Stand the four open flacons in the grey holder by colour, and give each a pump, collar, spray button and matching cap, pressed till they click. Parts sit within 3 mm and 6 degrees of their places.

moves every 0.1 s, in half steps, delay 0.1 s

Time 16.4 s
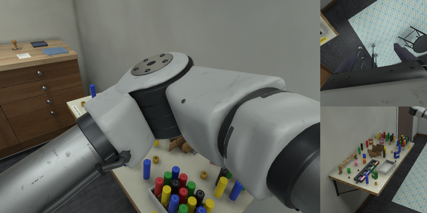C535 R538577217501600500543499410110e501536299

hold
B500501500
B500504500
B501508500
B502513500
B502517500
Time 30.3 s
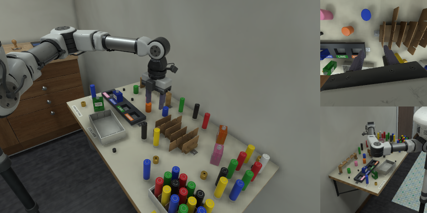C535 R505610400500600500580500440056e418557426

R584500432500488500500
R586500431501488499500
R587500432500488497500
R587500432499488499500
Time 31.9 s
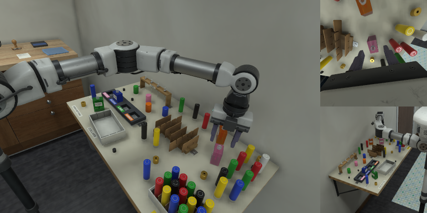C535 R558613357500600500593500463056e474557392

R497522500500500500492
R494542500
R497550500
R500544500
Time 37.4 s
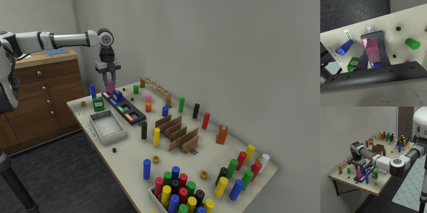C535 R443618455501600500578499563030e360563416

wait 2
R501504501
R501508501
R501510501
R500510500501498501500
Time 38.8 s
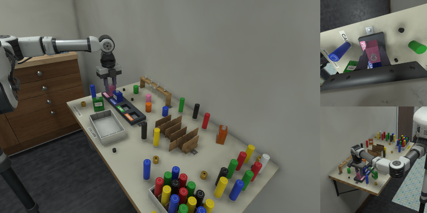C535 R443625456500600501578499563030e361566416

hold
R500500500500500500518
hold
hold
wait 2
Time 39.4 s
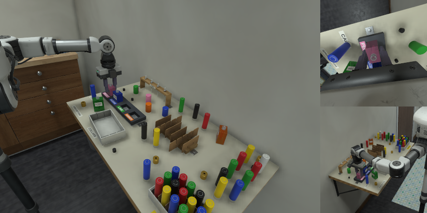C535 R443625456500600501578499563047e361566416

hold
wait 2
R499484499500502500516
R499466496500506500500
R495444486500514500500e492480497
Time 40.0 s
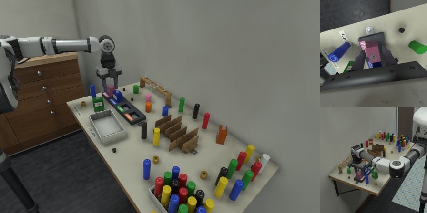C535 R443623456500600501578499562048e360564416

R491432473500520500500
R487446453500522500500
R482470435500524500500
R477488421500524500500
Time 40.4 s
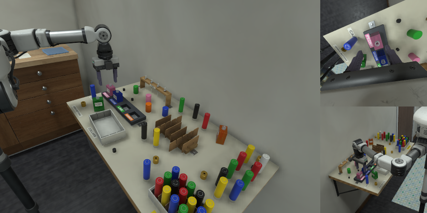C535 R441612450500600501585499552064e357560414

R474498415499524501500
R477504421499522501500
R481508434499518501500
R489512458500512500500
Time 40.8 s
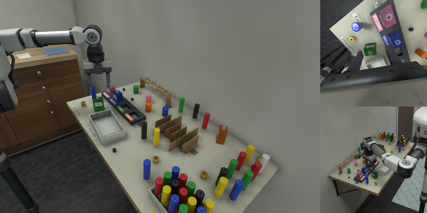C535 R436610432500600501593499536064e349560409

R494514481500506500500
R497510494
hold
hold
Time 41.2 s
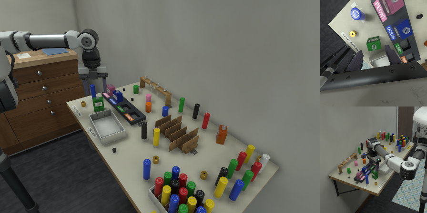C535 R434613427500600502595500531064e346561407

hold
R501522501497500500500
R503544500
R503550500
R500544500
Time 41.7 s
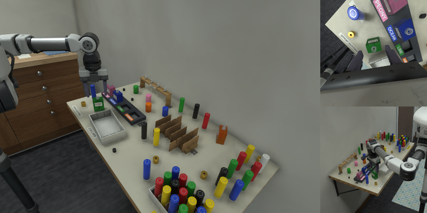C535 R435619427500600500595500531064e346565407

R500536500
R500526500
R500514500
R500504500
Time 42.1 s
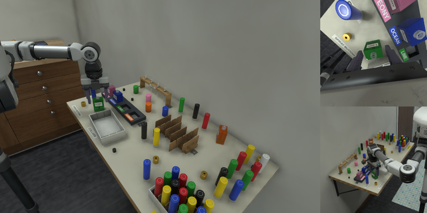C535 R435626427500600500595500531064e346568407

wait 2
R500500500500500500460
R500500500500502500460
R500500500500502500460
R500500500500500500500
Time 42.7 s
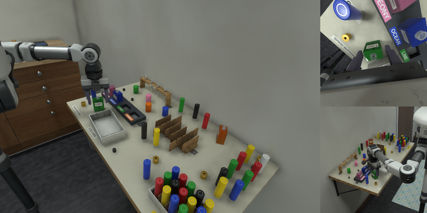C535 R435626427500600500595500530064e346568407

hold
R500500500500500500460
R500500500500500500490
R500500500500500500490
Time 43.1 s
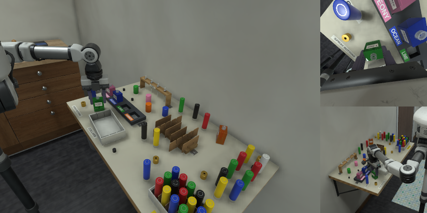C535 R435626427500600500595500530046e346568407

R500490500500500500490
R501472501
R503458500500508500500e503488503
R506450500500522500500e505482506
R510448499500532500500
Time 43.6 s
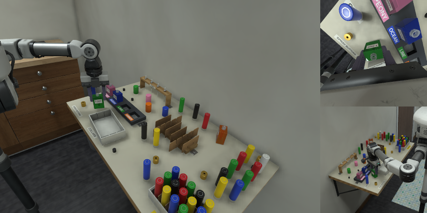C535 R435621427500600500596500528046e346566407

R514448501500536500500
R520448501500536500500
R527452500500536500500
R531458499500536500500
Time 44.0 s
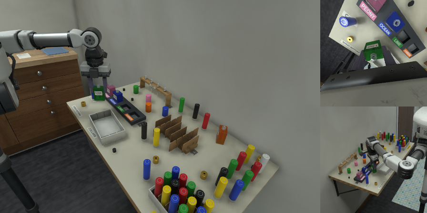C535 R439608427500600501600500500046e351559410

R538464500500536500500
R545472499500536500500
R550484498500536500500
R552496498500536500500
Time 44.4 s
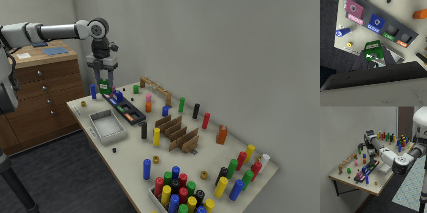C535 R448602427500600500596500472046e360556416

R554504500500536500500
R551514500500534500500
R548524500500534500500
R541532498499536499500
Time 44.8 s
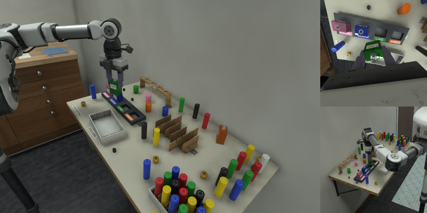C535 R459603426499600500585501448046e370558421

R534540499500536497500
R524542500501534499500
R517542501500530500500
R510536499500522500500
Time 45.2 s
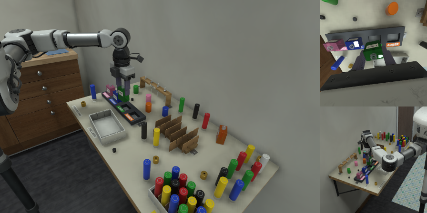C535 R466612426500600500569500428046e375563423

R504528499500512500500
R501518499
hold
hold
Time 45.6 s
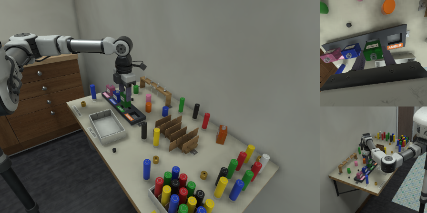C535 R467618426500600500563500422046e376565423

hold
R499504501
R499510501
R500514500
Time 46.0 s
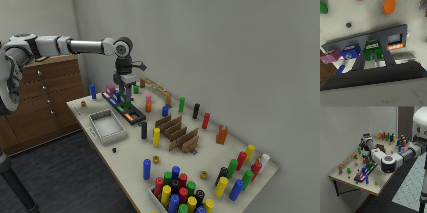C535 R467619426500600500563500422046e376565423

R500512500
R500514500
R500518500
R500520500
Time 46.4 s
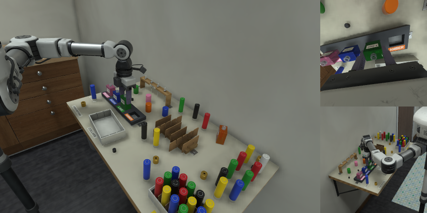C535 R467622426500600500563500422046e376567423

R500518500
hold
hold
R500500500
hold
R500502500500500500510
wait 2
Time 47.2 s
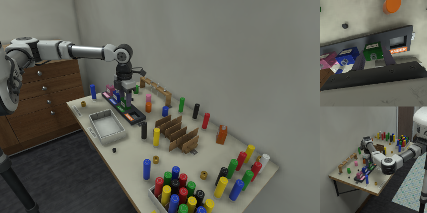C535 R467625426500600500563500422046e376568423

hold
R500500500
hold
hold
hold
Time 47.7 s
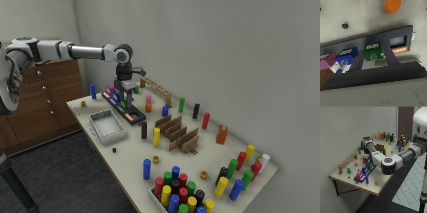C535 R467625426500600500563500422056e376568423

R500482500
R500462500
R503446500
R512440495500498500500
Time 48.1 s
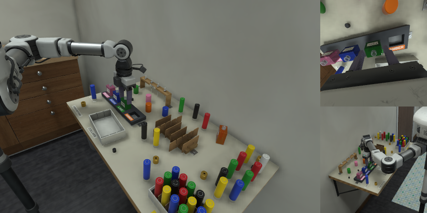C535 R467618426500600500563500422056e376564423

R539452483501494499500
R569472472501488499500e569486516
R588488463501486499500e587496518
R594496461501486499500
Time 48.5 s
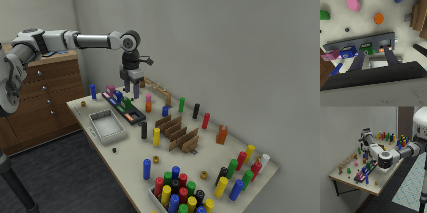C535 R480610421501600501569500427056e389561426

R595500459501484499500
R595504459501484499500
R597500461503484497500
R597500461503484497500
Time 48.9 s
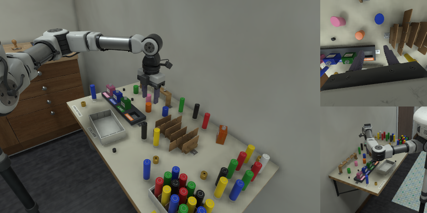C535 R498610413501600502576501435056e405560427

R597500461503484497500
R595502462503486497500
R594500461502486496500
R595500459502484496500
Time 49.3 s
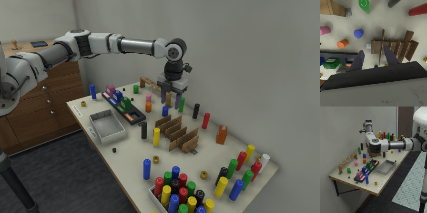C535 R521611403503600504584500445056e432558422

R597500461501484499500
R597500461501486499500
R595500459503486497500
R594500461503484497500
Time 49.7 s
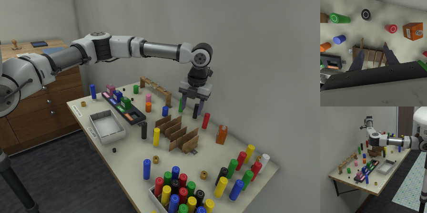C535 R542611395503600505589500455056e452557412

R595500462503484497500
R595502462503484497500
R587506465503486497500
R574510471503488497500
